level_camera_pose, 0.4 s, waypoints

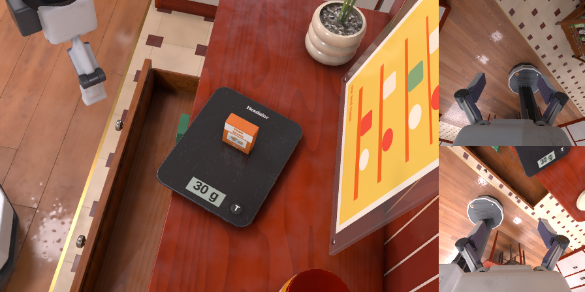R -126 503 387, 1 100 0, 53 0 -85, 96. L -335 606 1097, 0 100 0, 57 0 -82, 96. Camera 1658, 8 87 49, 100 -9 0
R469626347501600500553500415096 L416651524500600500557500418096

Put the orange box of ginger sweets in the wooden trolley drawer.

R488639352514599497516495401096 L417652525500600500557500418096
